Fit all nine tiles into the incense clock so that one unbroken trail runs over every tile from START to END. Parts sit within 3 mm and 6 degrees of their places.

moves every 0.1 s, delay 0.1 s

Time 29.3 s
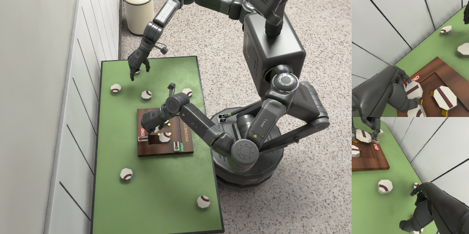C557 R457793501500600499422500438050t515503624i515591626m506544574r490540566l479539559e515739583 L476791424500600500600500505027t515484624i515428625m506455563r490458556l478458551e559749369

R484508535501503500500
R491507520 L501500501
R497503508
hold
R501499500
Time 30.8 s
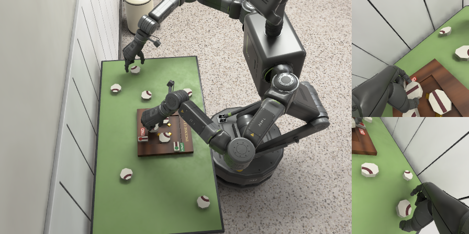C557 R451796514500600500420500440049t515503624i515590626m506544574r490540566l479539559e519742590 L476792426500600500600500507027t515484624i515428625m506455563r490458556l478458551e556749371

R500504500t500504500i500496500 L500504500
R500505500500501500500t500504500i500496500 L500505500
R500505500t500504500i500496500 L501505500
R501505500t500504500i500496500 L501504500
R501505500t500504500i500496500 L501504500
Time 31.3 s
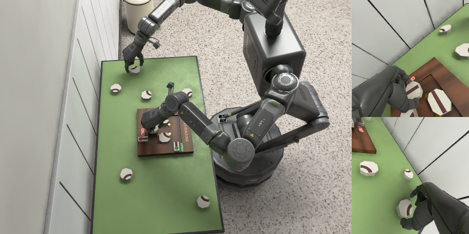C557 R450799514500600500419500441040t515509624i515584626m506544574r490540566l479539559e519743590 L476795426500600500600500507027t515484624i515428625m506455563r490458556l478458551e556750371

R501505500t500504500i500495500 L501504501
R501504500i500495500 L501504501
R501503500t500503500i500495500 L501504500
R501501500t500503500i500495500 L501503500
Rt500504500i500495500 L501502500
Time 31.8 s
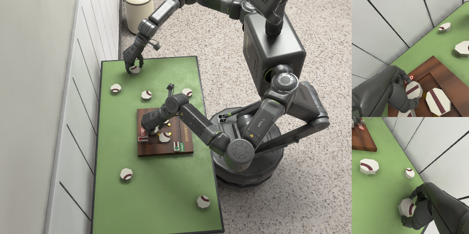C557 R450801514500600500419500441032t515514624i515577626m506544574r490540566l479539559e519744590 L476798426500600500600500506027t515484624i515428625m506455563r490458556l478458551e557752371

Rt501500500i500498500 L501501500
Rt501505499i501495499m500500499r500500499l500500499
Rt501510499i501490498m500500497r500500497l501500497
Rt501512499i501489498
Rm500500497r500500497
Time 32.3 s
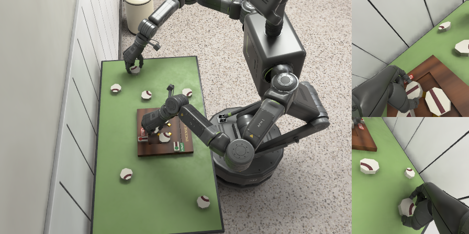C557 R450801514500600500419500441029t515515624i515575625m506544572r490540563l479539557e519744590 L476799426500600500600500507027t515484624i515428625m506455563r490458556l478458551e557752371

Rt500512498i501488498m500500497r500500497l501501497 Lt501491499i501510498r499499500
R501495500m500500497 Lt500496500i500504500r500499500
R502489499m500500497r500500497 Lt500501500i500499500r500501500
R503481492m500500497r500501497l500500498e497490496 L501498500t500501500i500499500r500501500
R505475483500499501500e494487492 Lt500502500i500498500e499496500
